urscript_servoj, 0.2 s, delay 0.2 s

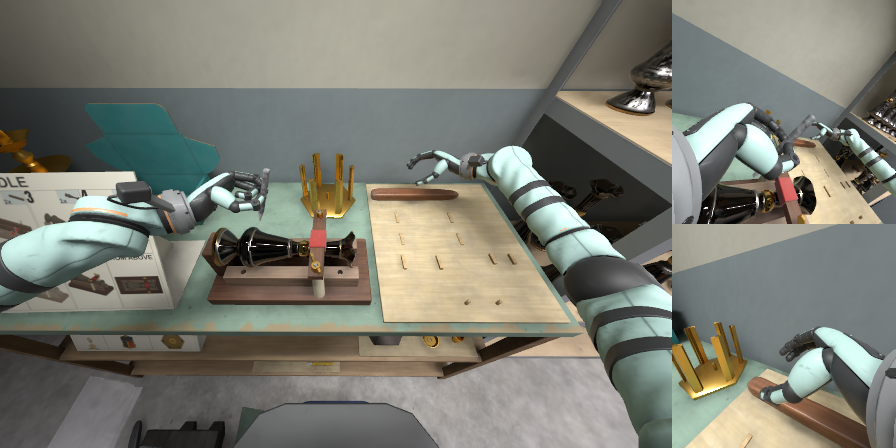R joints 62 46 -27 54 128 -61 10, 696 -222 927, -3 79 -61, 97 16 17, 53, tips 13 7 104, 18 72 105, 3 72 105. L joints 38 77 -24 134 69 -24 109, 458 112 1057, 0 -97 -24, -100 0 0, 0, tips 16 -30 90, 16 -46 91, 5 -38 53. Torso joints 192. Base. Head 0 38. Camera 179 0 1307, 66 0 -76, 0 -100 0
servoj([1.0748, 0.8098, -0.4797, 0.9481, 2.2394, -1.0582, 0.1817]) # right
rq_move(88) # right
set_thumb([0.013, 0.007, 0.104]) # right
set_index([0.018, 0.072, 0.105]) # right
set_middle([0.003, 0.072, 0.105]) # right
servoj([0.6568, 1.3470, -0.4112, 2.3402, 1.1994, -0.4195, 1.9050]) # left
rq_move(255) # left
set_thumb([0.016, -0.030, 0.090]) # left
set_index([0.016, -0.046, 0.091]) # left
set_middle([0.005, -0.038, 0.053]) # left
set_torso([0.192])
set_base([0.000, 0.000, 0.0000])
set_head([-0.0009, 0.6631])

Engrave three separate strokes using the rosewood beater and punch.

servoj([1.1460, 0.8171, -0.6165, 0.7815, 2.0447, -0.9636, 0.3675]) # right
rq_move(87) # right
servoj([0.6567, 1.3478, -0.4106, 2.3412, 1.1998, -0.4193, 1.9054]) # left
set_thumb([0.018, -0.045, 0.082]) # left
set_index([0.020, -0.030, 0.079]) # left
set_base([0.000, 0.000, 0.0001])
